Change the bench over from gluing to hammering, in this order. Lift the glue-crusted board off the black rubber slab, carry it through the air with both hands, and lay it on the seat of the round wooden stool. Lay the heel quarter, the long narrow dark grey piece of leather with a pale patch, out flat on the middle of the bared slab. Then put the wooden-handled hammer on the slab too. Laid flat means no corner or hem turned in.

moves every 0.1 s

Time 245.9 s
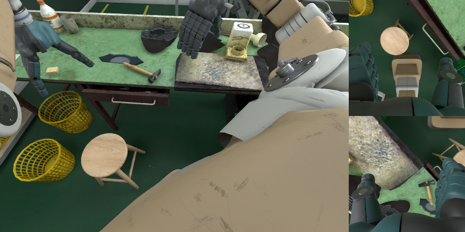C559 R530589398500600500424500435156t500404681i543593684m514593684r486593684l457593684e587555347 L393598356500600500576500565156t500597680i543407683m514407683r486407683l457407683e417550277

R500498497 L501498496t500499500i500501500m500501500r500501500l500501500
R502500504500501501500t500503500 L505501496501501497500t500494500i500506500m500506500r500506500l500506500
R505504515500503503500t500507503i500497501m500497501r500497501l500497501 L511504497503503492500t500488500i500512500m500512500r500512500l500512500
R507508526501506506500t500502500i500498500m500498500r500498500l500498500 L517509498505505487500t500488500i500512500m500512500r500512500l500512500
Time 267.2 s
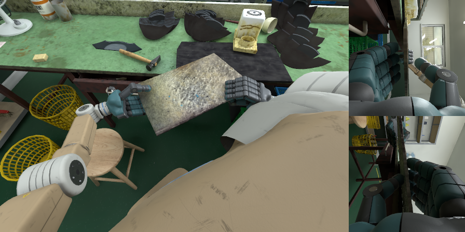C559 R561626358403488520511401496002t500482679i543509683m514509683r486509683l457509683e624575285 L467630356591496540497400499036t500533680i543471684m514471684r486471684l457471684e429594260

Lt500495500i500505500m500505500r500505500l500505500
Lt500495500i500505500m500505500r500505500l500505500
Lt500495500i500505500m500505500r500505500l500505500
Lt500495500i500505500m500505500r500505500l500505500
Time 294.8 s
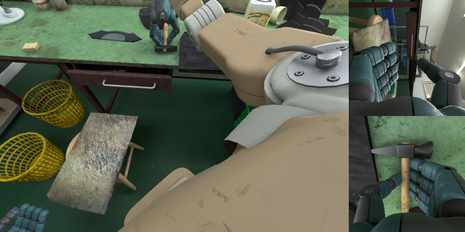C558 R487608433499600503400499499015t500475679i543517683m514517683r486517683l457517683e523556357 L367656239524497597499400497049t500539680i543464683m514464683r486464683l457464683e413608155

R501496498500500500500
Rt500522491i500490496m500490496r500490496l500490496
hold
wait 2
R501499497
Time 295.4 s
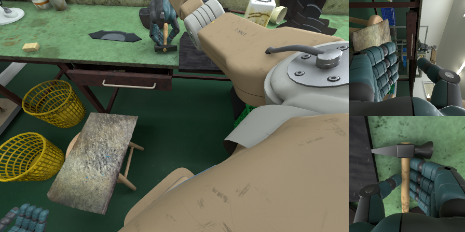C558 R487607433499600503400499499016t500475679i543517683m514517683r486517683l457517683e522556357 L367656239524497597499400497049t500539680i543464683m514464683r486464683l457464683e413608155

R501501497
R502502498
R502502498
R501502498
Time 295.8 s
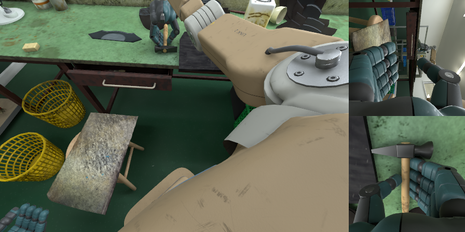C558 R487609433499600503400499499015t500475679i543516683m514516683r486516683l457516683e523557357 L367656239524497597499400497049t500539680i543464683m514464683r486464683l457464683e413608155

R501497498
hold
hold
hold
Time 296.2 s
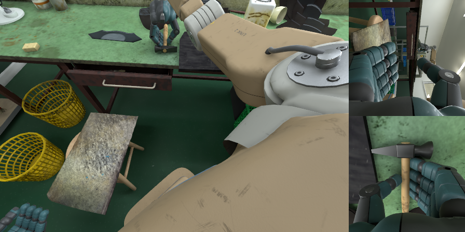C558 R487608433499600503400499499015t500475679i543516683m514516683r486516683l457516683e523556357 L367656239524497597499400497049t500539680i543464683m514464683r486464683l457464683e413608155

hold
hold
R501499498t500512496i500495498m500495498r500495498l500495498
Rt500501500i500501500m500501500r500501500l500501500
R501498498t500499500
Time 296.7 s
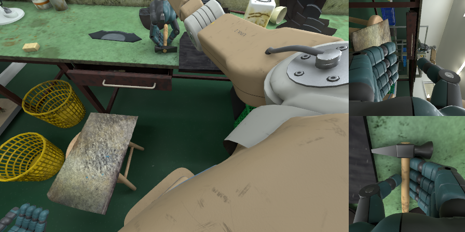C558 R487609433499600503400499499017t500474679i543517683m514517683r486517683l457517683e522556357 L367656239524497597499400497049t500539680i543464683m514464683r486464683l457464683e413608155

Rt500499500i500502500m500502500r500502500l500502500
Rt500498500i500502500m500502500r500502500l500502500
Rt500498500i500503500m500503500r500503500l500503500
Rt500491500i500511500m500511500r500511500l500511500
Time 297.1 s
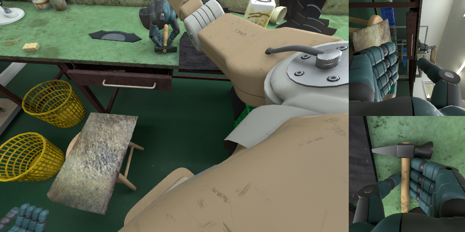C558 R487608433499600503400499499023t500471680i543520683m514520683r486520683l457520683e522556357 L367656240524497597499400497049t500539680i543464683m514464683r486464683l457464683e413608155

Rt500490500i500511500m500511500r500511500l500511500
Rt500493500
Rt500498500
hold
hold
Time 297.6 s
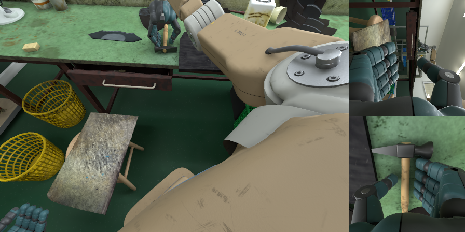C558 R487608433499600503400499499040t500464680i543530683m514530683r486530683l457530683e522556357 L367656240524497597499400497049t500539680i543464683m514464683r486464683l457464683e413608155

R502491498t500494501i500508501m500508501r500508501l500508501
R502481498t500489501i500513501m500513501r500513501l500513501
R500471500501497501500t500484500i500517500m500517500r500517500l500517500
R497468502503493501500t500481500i500518500m500518500r500518500l500518500
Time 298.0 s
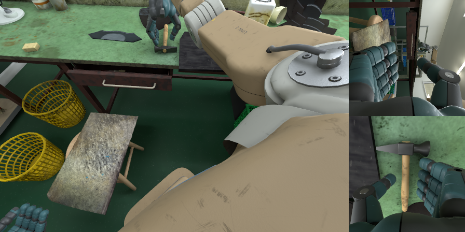C558 R487602434499600503400499497059t500457681i543542684m514542684r486542684l457542684e522554358 L367656240524497597499400497049t500539680i543464683m514464683r486464683l457464683e413608155

R490469506506483501500t500479500i500519500m500519500r500519500l500519500
R482473510510473502500t500479500i500519500m500519500r500519500l500519500
R474480512512467502500t500484500
R469487512513465501500
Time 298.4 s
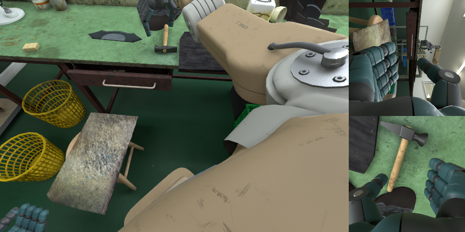C558 R479591438493599515408499461102t500436681i543563684m514563684r486563684l457563684e520550358 L367656240524497597499400497049t500539680i543464683m514464683r486464683l457464683e413608155

R466492512514465501500
R465495511515465501500
R464497511516466500500
R462498510518466499500
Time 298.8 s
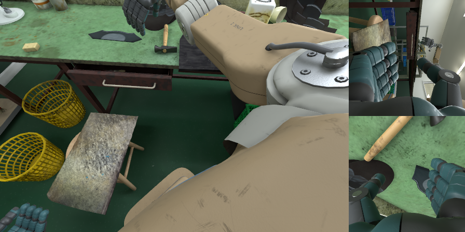C558 R463589444481594529440513421109t500431681i543566684m514566684r486566684l457566684e515551356 L367656240524497597499400497049t500539680i543464683m514464683r486464683l457464683e413608155

R461498509519467498500
R462497509520468497500
R463496508521468497500
R463495507522469496500
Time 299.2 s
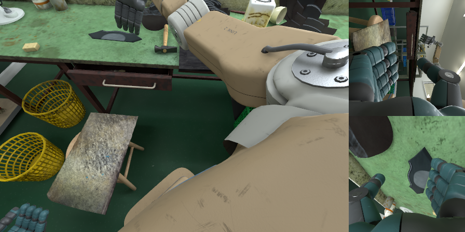C558 R445588449468585542486540409109t500431681i543566684m514566684r486566684l457566684e511554354 L367656240524497597499400497049t500539680i543464683m514464683r486464683l457464683e414608155

R464496507523470495500
R466496505524472494500
R471498504523476494500
R477502503520479494500
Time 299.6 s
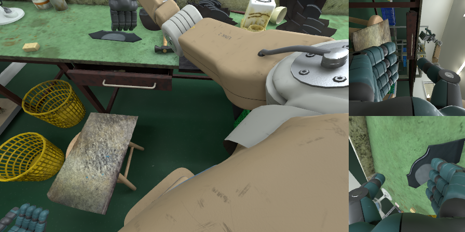C558 R430586452456572553526567431109t500431681i543566684m514566684r486566684l457566684e507558351 L367656240524497597499400497049t500539680i543464683m514464683r486464683l457464683e414608155

R486509502516484494500
R493514500511489495500
R498510499506495497500
hold
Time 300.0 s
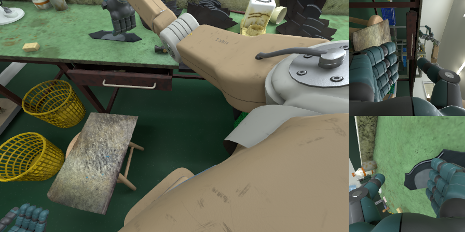C558 R425591453452566557543575449109t500431681i543566684m514566684r486566684l457566684e506561350 L367656239524497597499400497049t500539680i543464683m514464683r486464683l457464683e414608155

hold
hold
hold
hold
R503499500
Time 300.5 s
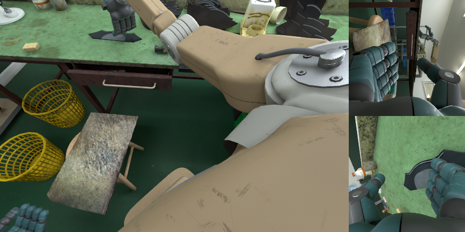C558 R425591453452566557543575449109t500431681i543566684m514566684r486566684l457566684e506562350 L367656239524497597499400497049t500539680i543464683m514464683r486464683l457464683e414608155

hold
hold
hold
R502499499
R502501499
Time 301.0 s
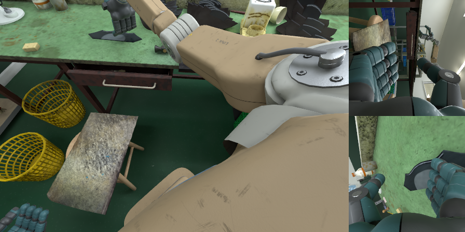C558 R425591454452566557543575449109t500431681i543566684m514566684r486566684l457566684e506561350 L367656240524497597499400497049t500539680i543464683m514464683r486464683l457464683e414608155

R502502498
R502503498
R502503498
R502503498
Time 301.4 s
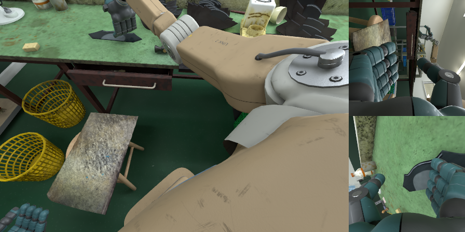C558 R425593454452566557543575449109t500431681i543566684m514566684r486566684l457566684e506562349 L367656240524497597499400497049t500539680i543464683m514464683r486464683l457464683e414608155

R502503498
R502503499
R502504499
R502503498
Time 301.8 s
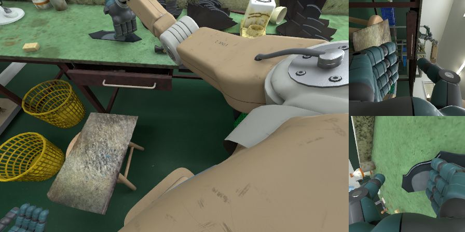C558 R425595454452566557543575449109t500431681i543566684m514566684r486566684l457566684e506563349 L367656240524497597499400497049t500539680i543464683m514464683r486464683l457464683e414608155

R503503498
R503503498
R502504498
R502504498
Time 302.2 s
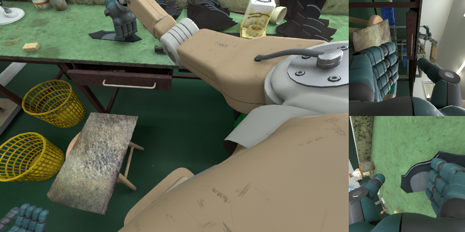C558 R425597454452566557543575450109t500431681i543566684m514566684r486566684l457566684e506564349 L367656240524497597499400497049t500539680i543464683m514464683r486464683l457464683e414608155

R502498498
R502498499
hold
hold
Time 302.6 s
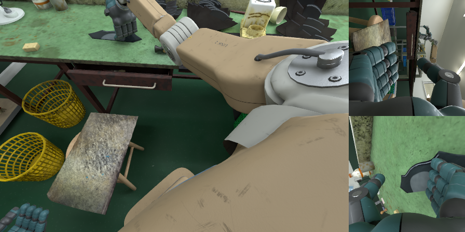C558 R425597454452566557543575449109t500431681i543566684m514566684r486566684l457566684e505563349 L367656240524497597499400497049t500539680i543464683m514464683r486464683l457464683e414608155

Rr500501500
Ri500501500
R503499497
R505500494
R507500490500499500500r500502500
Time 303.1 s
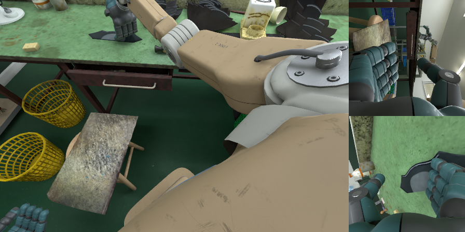C558 R425597453452566557543575449109t500431681i543566684m514566684r486566684l457566684e507565349 L367656240524497597499400497049t500539680i543464683m514464683r486464683l457464683e414608155

R509501486
R511501482500499501500
R513502478
R515502475499498500500l500501500
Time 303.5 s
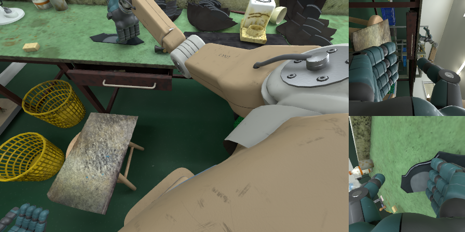C558 R429597446451566557543575450108t500431681i543565684m514565684r486565684l457565684e514576347 L367656240524497597499400497049t500539680i543464683m514464683r486464683l457464683e413608155

R516502474
R516503473500498500500l500502500
R516503473500498500500
R517503473499498500500r500504499
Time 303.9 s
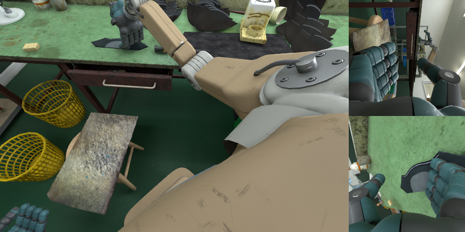C558 R435597434449566556544575452108t500431681i543565684m514565684r486565684l457565684e523586344 L367656240524497597499400497049t500539680i543464683m514464683r486464683l457464683e413608155

R517503473i500503499l500503499
R516503473499498500500
R516503473m500502500r500505499l500504499
R516503474
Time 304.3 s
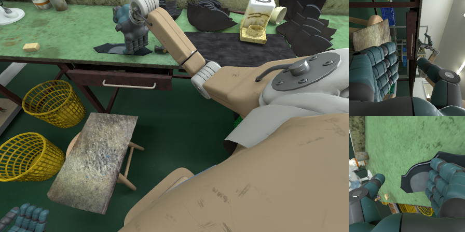C558 R441597424448566555546575452108t500431681i543565683m514565683r486565683l457565683e532594340 L367656240524497597499400497049t500539680i543464683m514464683r486464683l457464683e413608155

R514503477499499500500i500504500m500503500
R511503482499498500500r500506500l500504500
R509502486l500505500
R507503490i500504500m500503500r500506499
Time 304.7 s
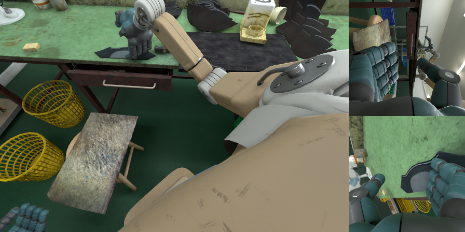C558 R446597415447566554546575453109t500431681i543566684m514566683r486566684l457566684e537597338 L367656240524497597499400497049t500539680i543464683m514464683r486464683l457464683e413608156

R505503495
Ri500504500
hold
Rm500503500
R502499500
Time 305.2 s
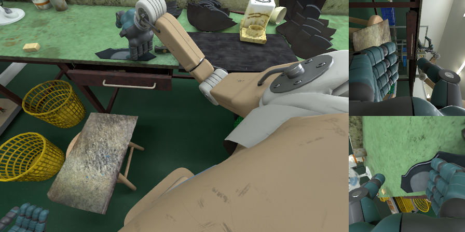C558 R446597414447566553547575453109t500431681i543566684m514566684r486566684l457566684e538598338 L367656240524497597499400497049t500539680i543464683m514464683r486464683l457464683e413608156

R502492500499501500500
R501488500496504499500m500501500r500505499l500502500
R500489502489510496500i500499500m500498500r500501500l500499500
R501495503483515494500i500498500r500498500l500497500
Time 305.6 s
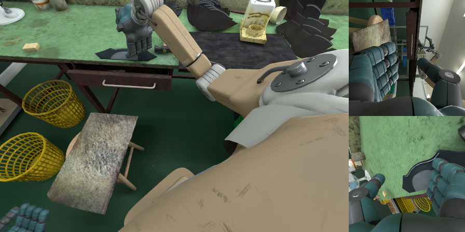C558 R447594414453572551545569444112t500431681i543569683m514569683r486569683l457569683e533593340 L367656240524497597499400497049t500539680i543464683m514464683r486464683l457464683e413608155

R502502503480519493500i500497500
R504506502479520492500i500498500r500498500
R504507500479521491500
R506507499479521491500
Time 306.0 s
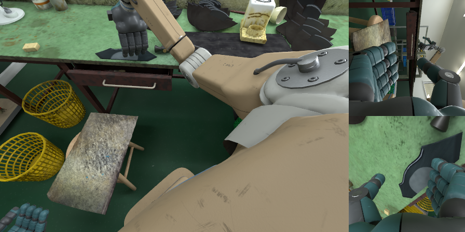C558 R448597415473588539532546417110t500431681i543567683m514567683r486567683l457567683e518581345 L367656240524497597499400497049t500539680i543464683m514464683r486464683l457464683e413608155

R508508498478520491500
R508508498479519492500
R508508497482518493500
R508509495485515494500
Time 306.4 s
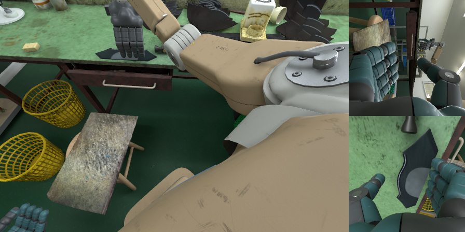C558 R451601413494599510504510401110t500431681i543567683m514567683r486567683l457567683e507566349 L367656240524497597499400497049t500539680i543464683m514464683r486464683l457464683e414608155

R507510495489511496500
R505508496494507497500
R503503498498503499500
hold
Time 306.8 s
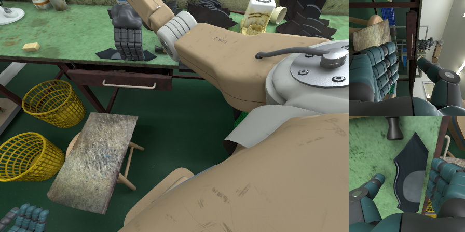C558 R453605412500600499493499400110t500431681i543567683m514567683r486567683l457567683e504560349 L367656240524497597499400497049t500539680i543464683m514464683r486464683l457464683e414608155

hold
R502499499
R502500499500500500500
R501501499
